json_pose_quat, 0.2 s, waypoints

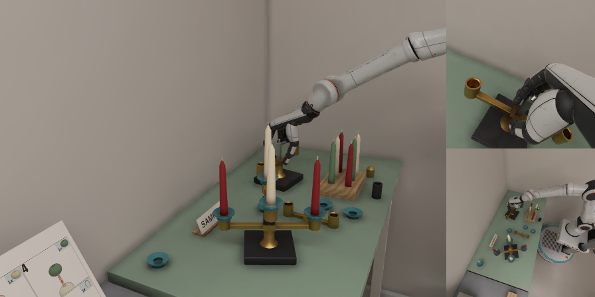R 767 90 93, 5 15 -99, 100 -6 5, 30, tips 21 41 176, 33 93 178, 9 93 178, -15 61 80, -31 60 72. Base. Camera 144 1292 627, 55 -76 -34, -82 -58 -3
{"arm": {"position": [0.767, 0.090, 0.093], "rotation": [0.034, -0.725, -0.684, -0.070], "gripper": 0.030, "thumb": [0.021, 0.041, 0.176], "index": [0.033, 0.093, 0.178], "middle": [0.009, 0.093, 0.178], "ring": [-0.015, 0.061, 0.080], "little": [-0.031, 0.060, 0.072]}, "base": [0.000, 0.000, 0.000]}

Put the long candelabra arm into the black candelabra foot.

{"arm": {"rotation": [0.035, -0.725, -0.684, -0.069], "gripper": 0.034, "thumb": [0.021, 0.040, 0.176], "index": [0.033, 0.094, 0.178], "middle": [0.009, 0.094, 0.178], "ring": [-0.015, 0.061, 0.079], "little": [-0.030, 0.059, 0.072]}}
